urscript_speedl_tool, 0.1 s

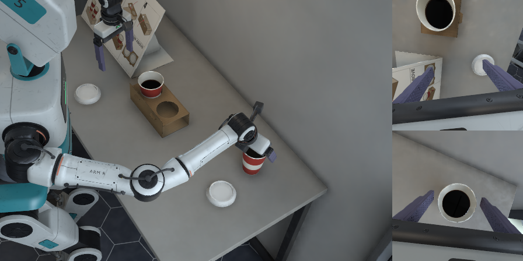R 265 1320 987, 33 87 38, 76 0 -65, 115. L -211 1270 1324, 0 100 0, -64 0 -77, 121. Base. Camera 1428, 4 78 62, 100 -5 0

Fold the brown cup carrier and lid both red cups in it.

speedl(in_tool([0.000, 0.000, 0.000, 0.00, 0.00, 0.00]), a=5) # right
rq_move(91) # right
speedl(in_tool([-0.002, -0.005, 0.004, 0.00, 0.00, 0.00]), a=5) # left
rq_move(13) # left
set_base([0.000, 0.000, 0.00])
